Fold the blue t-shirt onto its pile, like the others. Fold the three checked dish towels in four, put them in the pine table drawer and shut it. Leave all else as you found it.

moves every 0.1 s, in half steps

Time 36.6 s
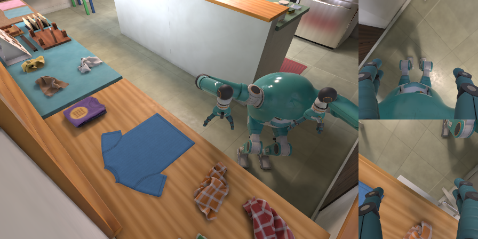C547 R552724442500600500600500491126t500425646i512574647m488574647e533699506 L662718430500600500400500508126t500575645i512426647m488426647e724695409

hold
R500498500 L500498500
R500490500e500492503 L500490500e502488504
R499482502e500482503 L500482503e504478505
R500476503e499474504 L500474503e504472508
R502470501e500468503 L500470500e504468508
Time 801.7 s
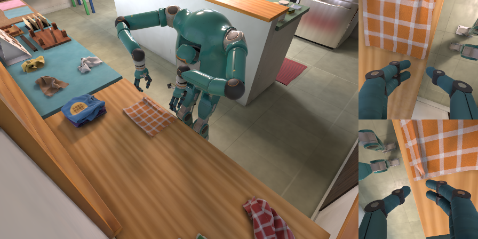C547 R440723522500600499417500444028t500477646i512522647m488522647e410651589 L494723476483597485558522579028t500523646i512478647m488478647e558654435

hold
R500500500501500501500 L500500500500500497500
hold
L500500500500500500500
R500504497t500501500i500499500m500499500
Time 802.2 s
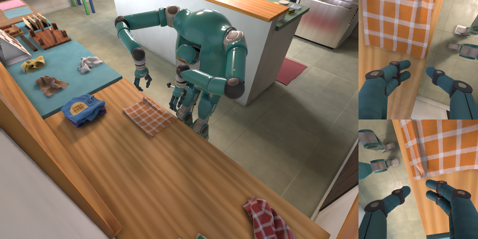C547 R440721522500600500417500445028t500477646i512522647m488522647e410650589 L495722476485598486558521579028t500523646i512478647m488478647e558653435

R505518480500496500500
R512534464500492500500t500502499
R513540460500490500500i500499500m500499500
R510540463500492500500t500502500
R508538474499492499500t500505499i500496499m500497499
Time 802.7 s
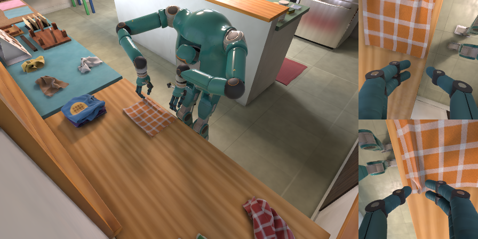C547 R443731513500600500421500439024t500479646i512520647m488521647e412656580 L495722476485598486558521579028t500523646i512478647m488478647e558653435

R504536484499492499500t500501500i500499500m500499500
R501534493500494500500m500499500
R503532497
R501530499
R499526499
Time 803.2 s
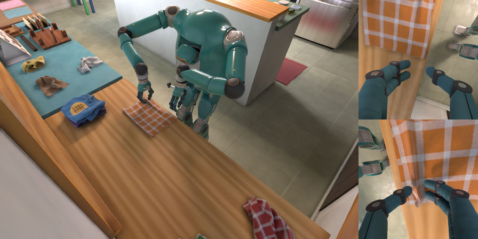C547 R443739512500600500423501436022t500480645i512519647m488519647e414661577 L495722476485598486558521579028t500523646i512478647m488478647e558653435

R500518500
hold
hold
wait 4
R500502500
hold
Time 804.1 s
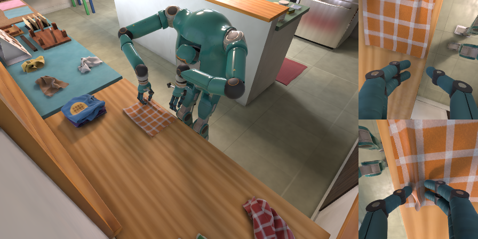C547 R443741512500600500423500436022t500480645i512519647m488519647e414663577 L495722476485598486558521579028t500523646i512478647m488478647e558653435

hold
R500502500
hold
Rt500497500i500502500m500502500
R500502503
Rt500498500
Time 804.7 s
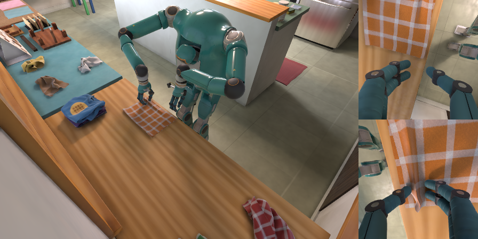C547 R443742512500600500423500436025t500478645i512520647m488520647e414663577 L495722476485598486558521579028t500523646i512478647m488478647e558653435

hold
Rt500498500i500503500m500503500
R500502500
Rt500498500m500502500
hold
R501502501t500497500i500503500m500502500
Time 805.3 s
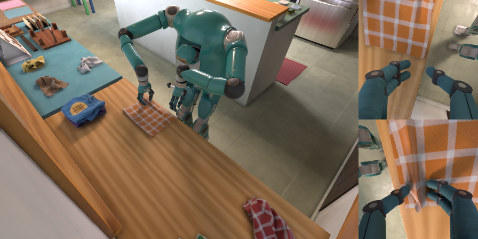C547 R443742512500600500423500436031t500475645i512524647m488524647e414663577 L495722476485598486558521579028t500523646i512478647m488478647e558653435

R500502503
Ri500502500m500502500
hold
R500502500t500498500i500502500m500503500
R501502501t500498500
R501502501t500496500i500504500m500505500
R500502503i500505500
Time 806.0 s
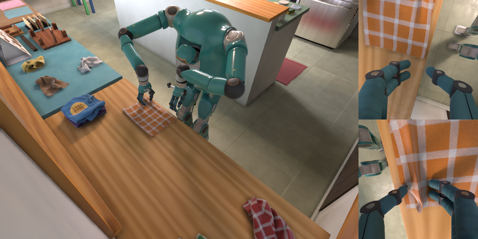C547 R443743513500600500423500436040t500471645i512527647m488528647e414663578 L495722476485598486558521579028t500523646i512478647m488478647e558653435

Rm500504500
Ri500504500m500504500
Rt500497500i500505500m500506500
R499502501i500505500
Ri500505500m500505500
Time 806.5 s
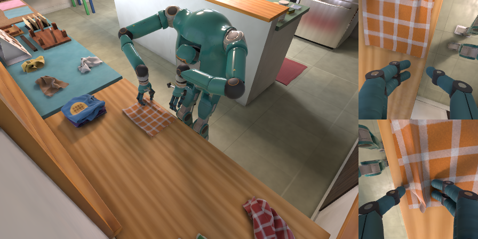C547 R443743513500600500423500436048t500468645i512532646m488532646e414663578 L495722476485598486558521579028t500523646i512478647m488478647e558653435

hold
R500500500t500497500i500505500m500505500
hold
R499502501t500498500m500503501
hold
R501500501i500501500
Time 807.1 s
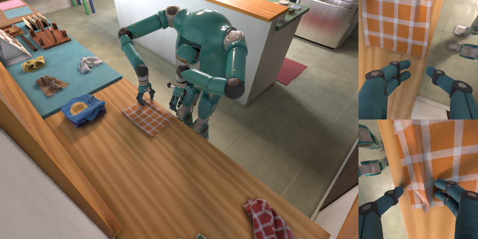C547 R443743513500600500423500436057t500464645i512538646m488538647e414663578 L495722476485598486558521579028t500523646i512478647m488478647e558653435

Ri500499500m500500501
Ri500498500m500499500
Ri500497500m500498500
Rm500498500
R500492500m500497500
R500472500
R497454500
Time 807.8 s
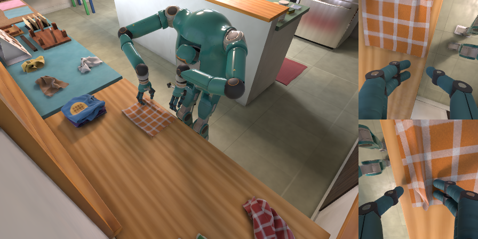C547 R443740514500600500423500436054t500464645i512535646m488536647e414662579 L495722476485598486558521579028t500523646i512478647m488478647e558653435

R494444503
R494438506
R492428509
R492442509500500500500
R496472504
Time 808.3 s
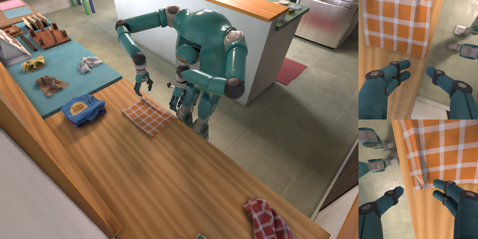C547 R442723515500600500423500436054t500464645i512535646m488535647e411652582 L495721476484598486558521579028t500523646i512478647m488478647e558653435

hold
R500500500
hold
R493512502t500501500m500499500
R482532502500498500500t500509499i500494500m500493499
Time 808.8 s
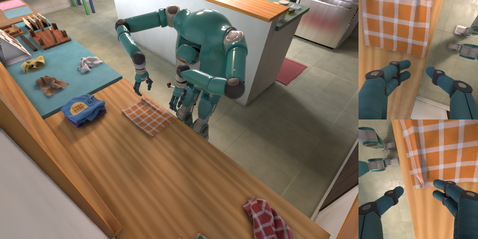C547 R441725516500600500423500436053t500465645i512535646m488535647e411652582 L495722476485598486558521579028t500523646i512478647m488478647e558653435

R477546501500496500500t500503500i500497500m500496500
R480546501500496500500t500505500i500495500m500495500
R487540502500496500500t500504500i500495500m500495500
R496534499t500504500
R499532499i500498500
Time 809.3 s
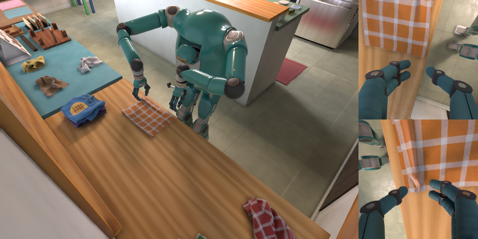C547 R437735516500600500425500434038t500472645i512528646m488527647e412658583 L495722476485598486558521579028t500523646i512478647m488478647e558653435

R501530501t500512497i500491498m500490498
R501524501t500500501i500498500m500499500
R500516500t500498501
R500510500m500504501
hold
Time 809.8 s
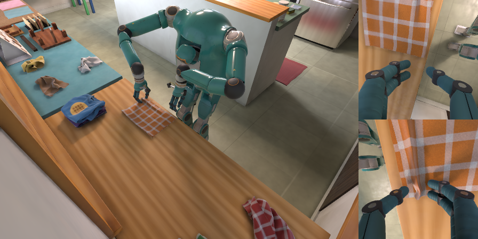C547 R437741516500600500425500434035t500474646i512525646m488525647e412661583 L495722476485598486558521579028t500523646i512478647m488478647e558653435

Rt500499500
Rt500503500i500497500m500497500
Rt500508498i500495499m500494499
Rt500503500i500497500m500497500
Rt500508498i500494499m500494499
Rt500501501i500498501m500497501
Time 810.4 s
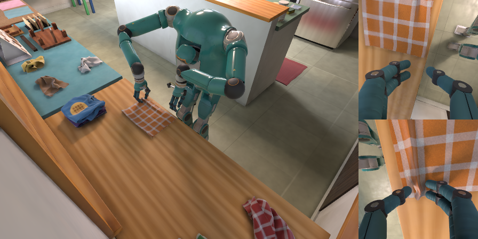C547 R437740516500600500425500434022t500481644i512520646m488520646e412661583 L495722476485598486558521579028t500523646i512478647m488478647e558653435

Rt500502500i500499500m500498500
Rt500510497i500492498m500492498
Rt500499500i500499500m500499500
Rt500501501i500498501m500498501
Rt500499501i500501501m500500501
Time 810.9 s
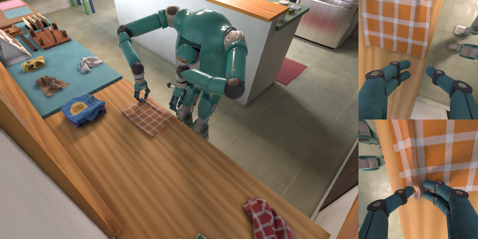C547 R437740516500600500425500434017t500483645i512517646m488516647e412661583 L495722476485598486558521579028t500523646i512478647m488478647e558653435

Rt500511496i500492497m500492497
Rt500502499i500497499m500497499
Rt500508497i500493498m500492497
Rt500498503i500499502m500500502
hold
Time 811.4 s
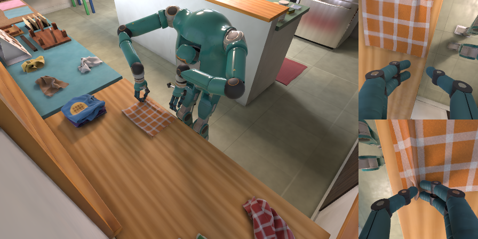C547 R437740516500600500425500434004t500490644i512511646m488510646e412661583 L495722476485598486558521579028t500523646i512478647m488478647e558653435

Rt500505499i500495499m500495499
Rt500519490i500485493m500484493
Rt500527484i500479489m500478489
Rt500497501i500502501m500502501
Rt500506498i500495499m500494498
Rt500517491i500486494m500486493
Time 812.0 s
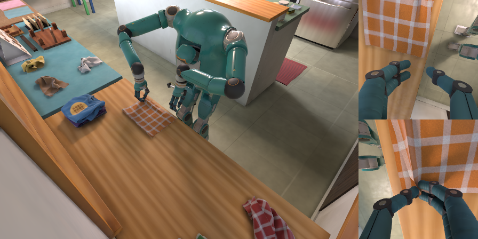C547 R437740516500600500425500434000t500494643i512507645m488507645e412661583 L495722476485598486558521579028t500523646i512478647m488478647e558653435

Rt500523486i500481491m500481490
Rt500523486m500480490
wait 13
R497492497508500494500
R496484496517500485500
R497480494519500480500
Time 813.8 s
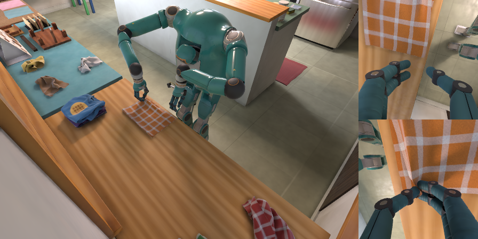C547 R437739516505600506425508434000t500495643i512506645m488506645e413661580 L495722476485598486558521579028t500523646i512478647m488478647e558653435

R497484497519500480500
R497486497519500480500
R497488497519500480500
R497492497518500481500
R497494497518500481500
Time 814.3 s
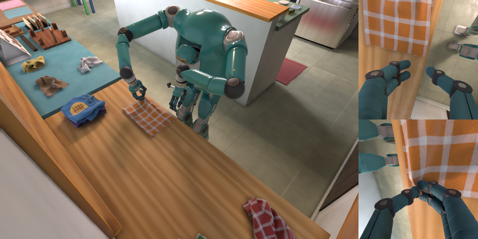C547 R436735515524594523429533438000t500495643i512506645m488506645e415661573 L495722476485598486558521579028t500523646i512478647m488478647e558653435

R497496497518498481500
R499496499517498483500
R499498499517500483500
R497498497519500483500
R497500497519500483500
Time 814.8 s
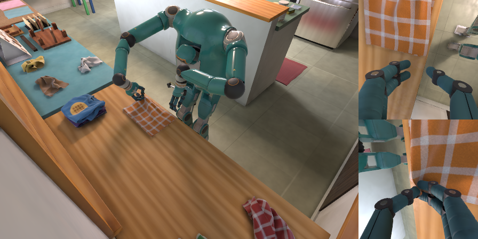C547 R436734515540583538437555445000t500495643i512506645m488506645e420665564 L495722476485598486558521579028t500523646i512478647m488478647e558653435

R499502499515500484500t500522486
R500502500510500490500
hold
hold
hold
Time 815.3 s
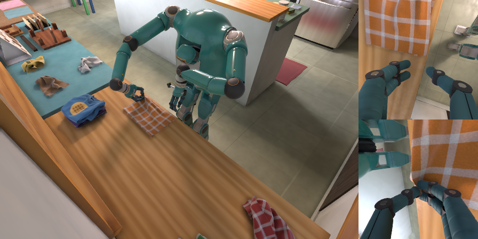C547 R436734515547577544442564450000t500495643i512506645m488506645e424667558 L495722476485598486558521579028t500523646i512478647m488478647e558653435

hold
R500506503
R502514507499500501500
R505518510497500503500
R505518510497500503500
R504518507
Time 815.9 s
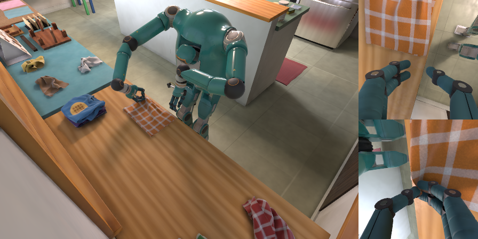C547 R437737517545578543441562449000t500495643i512506645m488506645e423668561 L495722476485598486558521579028t500523646i512478647m488478647e558653435

R503518506499500501500
hold
R500504503499500501500
hold
hold
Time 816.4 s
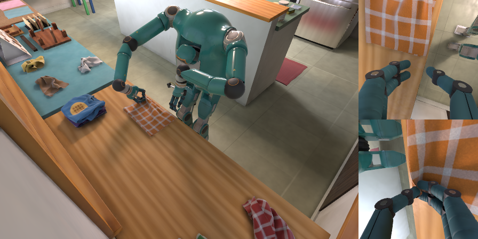C547 R437740518544579543440561448000t500495643i512506645m488506645e423669562 L495722476485598486558521579028t500523646i512478647m488478647e558653435

hold
hold
R501496499
R501494499t500515491i500487494m500487493
R500494500t500501499i500498499m500498499
R500496500t500491502i500507501m500507501
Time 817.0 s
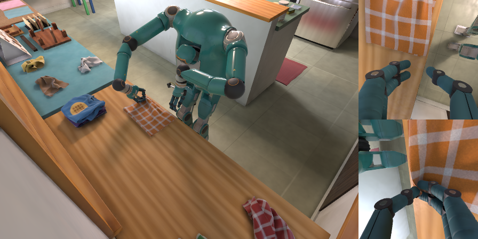C547 R437739517544579542440561448000t500494643i512507645m488507645e422669562 L495722476485598486558521579028t500523646i512478647m488478647e558653435

R500496500t500487503i500510502m500511502
R501496499
Rt500491501i500508501m500508501
R500498500t500496500
hold
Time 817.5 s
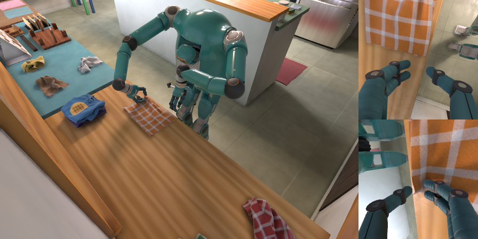C547 R438738517544579542440561448021t500480645i512518647m488519647e422668562 L495722476485598486558521579028t500523646i512478647m488478647e558653435

R500498500
hold
R500498500499502499500
R497494500497502503500
R497488500495504509500t500499500
R496480499493504510500
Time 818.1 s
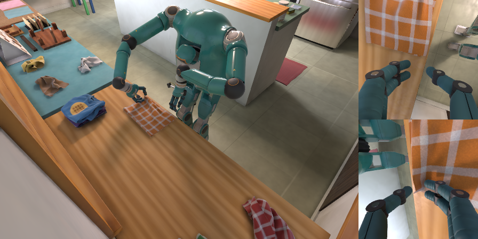C547 R437736517543581540438558448022t500480645i512519647m488519647e421667564 L495722476485598486558521579028t500523646i512478647m488478647e558653435

R494474497493504510500i500501500m500501500
R496472496493504510500
R496472496495504511500t500499500i500501500m500501500
R494474497492510514500i500501500
R497474497489514517500t500498500i500502500m500502500
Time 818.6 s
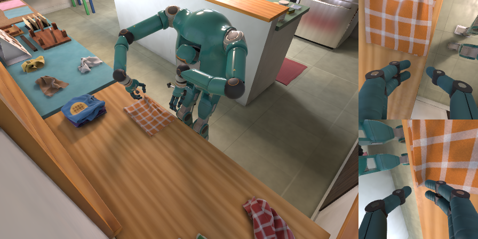C547 R436730516535588532429547448024t500479645i512520647m488520647e416661569 L495722476485598486558521579028t500523646i512478647m488478647e558653435

R497474497489516520500
R498474496489516520500t500498500
R498474496489516520500t500499500
R500474494489516520500t500499500i500501500m500501500
R498472493488518522500
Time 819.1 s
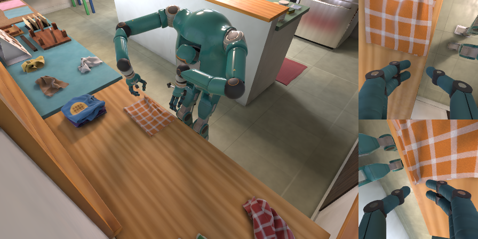C547 R435723515521596518414527456028t500477645i512522647m488522647e413654576 L495722476485598486558521579028t500523646i512478647m488478647e558653435

R500474494489516520500e493468513
R500484497
R501494499497502503500
hold
hold
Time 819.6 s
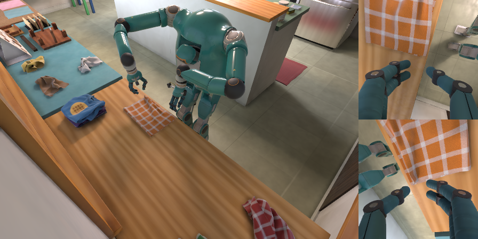C547 R435719513513599511409516461029t500476645i512523647m488523647e412649578 L495722476485598486558521579028t500523646i512478647m488478647e558653435

R503492491500514503500 L498490493501492501500
R509486484500528506500 L497480489503484500500
R514482480500532506500 L497476486504480501500
R512482481497532506500 L498478484504480501500
R512482481497534506500 L498478484504480501500
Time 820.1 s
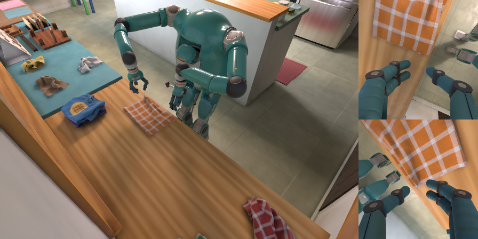C547 R437715509511599508402512482029t500476645i512523647m488523647e412648576 L494717473486598486547519587028t500523646i512478647m488478647e559651434

R512484481499534507500 L497478483503482503500
R514484480499532507500 L497480483503482503500
R514484483499532507500 L498480482503480500500
R514484483499532504500 L498480482503480500500
R514484483497534506500 L498480482504480501500t500501500i500499500m500499500
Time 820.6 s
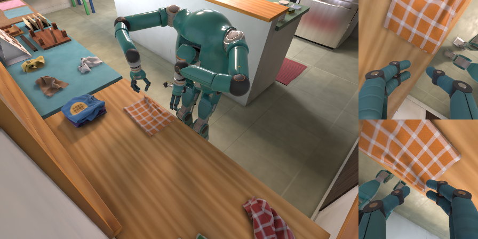C547 R441711504506600503401506513029t500476645i512523647m488523647e413645572 L494711468487598487530517594028t500523646i512478647m488478647e562647434

R514484483499534507500 L499482480504482501500
R515484481499532507500 L499482480503482503500
R515486481497532506500 L498484479503480503500
R515486484499532504500 L498484479504480501500
R515486484499534501500 L499486477504476501500
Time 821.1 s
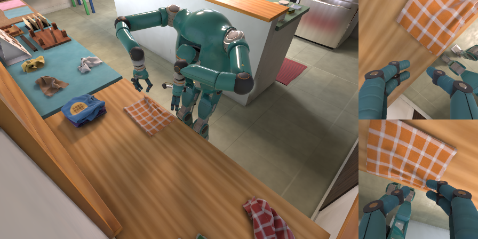C547 R444707499501600500410501543029t500476645i512523647m488523647e415642567 L493707463487598488512513598030t500524646i512477647m488477647e565645433

R515486484496536499500 L499486477504472501500
R515488484494536497500 L501486479504470501500
R515488484494534497500 L501486476503470503500
R515486484496534496500 L501486473503470503500
R517486485496536496500 L502488474503470503500
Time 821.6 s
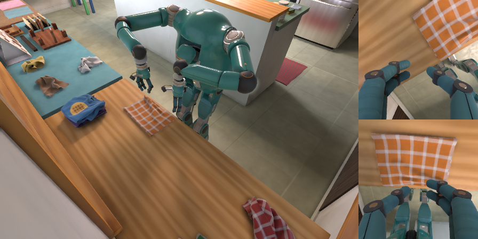C547 R449703495503600495429505570029t500476645i512523647m488523647e416641565 L494703456488599488484510598030t500524646i512477647m488477647e568643433

R517488485496536496500 L502488474503470503500
R515490484494536497500 L501488473506470503500e511486500
R515488484494536497500 L502488472506470503500
R518488484496534496500 L502488472503470503500
R517488483496534496500 L503488470503470503500
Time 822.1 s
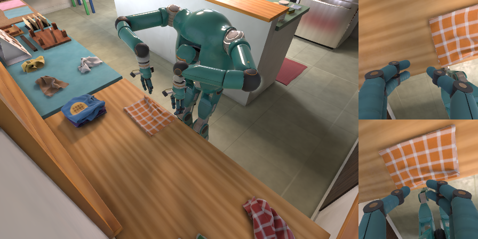C547 R453700491503599490456511589029t500476645i512523647m488523647e417641563 L494700449489599489457505590030t500524646i512477647m488477647e571641433

R515488484494536497500 L502488469504470501500
R515490484494536497500 L503490467504470501500
R517492485496536496500e507490490 L503490467503470503500
R517490485496536496500 L505490466504470504500
R515490484496534496500 L503490467504470504500
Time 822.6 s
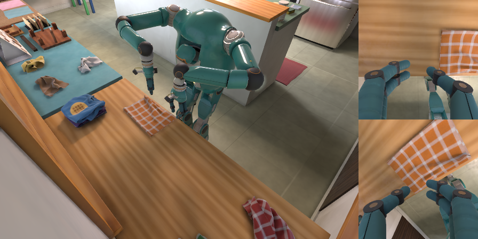C547 R457697486502599484489516598029t500476645i512523647m488523647e419639560 L495696440490599490433501574030t500524646i512477647m488477647e574639433

R515492484496536496500 L505494466504470501500
R515492484494534497500 L505494469504472501500
R510494490496520499500 L502496480501482501500
L501498493
hold
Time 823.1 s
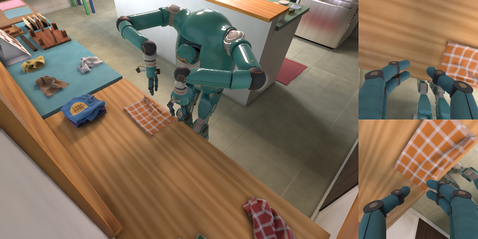C547 R460695483500598480512520597029t500476645i512523647m488523647e421638557 L496695434490599490420498560030t500524646i512477647m488477647e576639433

hold
hold
B501502500
B501505500
B501508500
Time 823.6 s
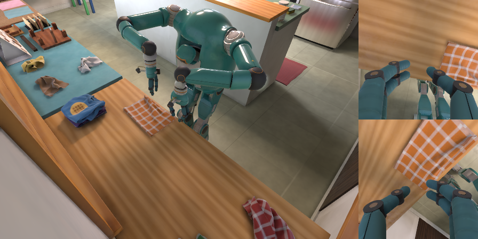C547 R461695482500598480512520597029t500476645i512523647m488523647e421638557 L497695433490599490420498560030t500524646i512477647m488477647e576639432

B501511500
B502513500
B503515500
B503517500
B503520500
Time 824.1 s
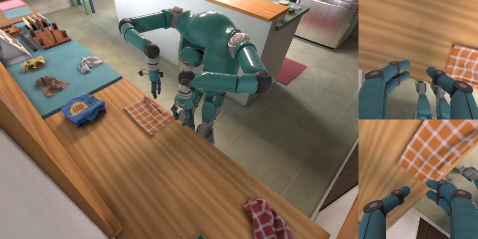C547 R465695475500598480512520597029t500476645i512523647m488523647e425638550 L501695426490599490420498560030t500524646i512477647m488477647e580639426

B503522500
B504524500
B504526500
B504528500
B505530499
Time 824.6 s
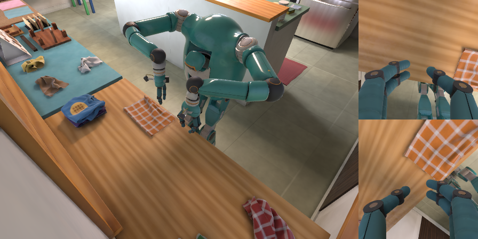C547 R473695465500598480512520597029t500476645i512523647m488523647e433638539 L508695416490599490420498560030t500524646i512477647m488477647e588639415

B505531499
B505533500
B505534500
B506536500
B506537500
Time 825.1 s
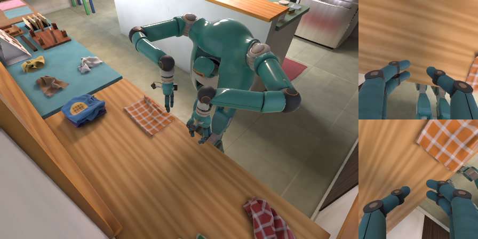C547 R483695450500598480512520597029t500476645i512523647m488523647e444638524 L519695401490599490420498560030t500524646i512477647m488477647e598639400

B506538500
B506539500
B506539500
B506540500
B506540500
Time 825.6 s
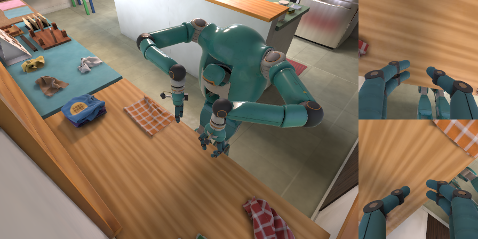C547 R496695430500598480512520597029t500476645i512523647m488523647e456638507 L532695381490599490420498560030t500524646i512477647m488477647e611639382

B506540499
B506540499
B506540500
B506539500
B506539500
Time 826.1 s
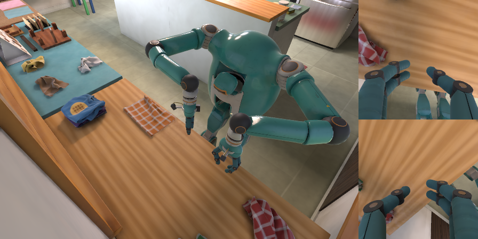C547 R509695412500598480512520597029t500476645i512523647m488523647e469638489 L545695363490599490420498560030t500524646i512477647m488477647e623639364

B506538500
B506537500
B506536500
B506535500
B505534500
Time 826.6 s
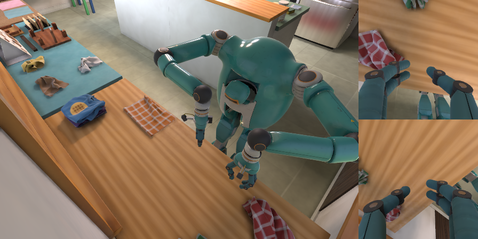C547 R520695396500598480512520597029t500476645i512523647m488523647e480638472 L556695347490599490420498560030t500524646i512477647m488477647e635639347

B505532500
B505531500
B504529499
B504527499
B504525500
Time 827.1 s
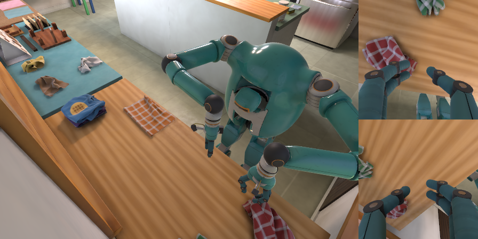C547 R529695382500598480512520597029t500476645i512523647m488523647e490638458 L565695333490599490420498560030t500524646i512477647m488477647e644639333

B504523500
B503520500
B503518500
B502516500
B502514500
